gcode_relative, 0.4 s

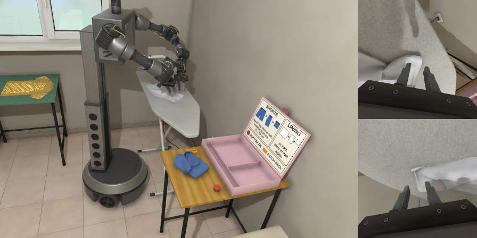R 436 121 165, 38 25 -89, -84 49 -21, 40. L 503 228 140, 15 -17 -97, 84 -50 21, 33. Base. Camera 529 -1686 1049, -1 85 -53, 99 7 9

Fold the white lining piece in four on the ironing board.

T1 G91 G1 X0.2 Y-39.3 Z12.0 A-2.6 B-0.6 C7.2 S39.8
T2 G91 G1 X-10.6 Y-22.2 Z20.2 A-0.3 B-0.3 C9.2 S39.4
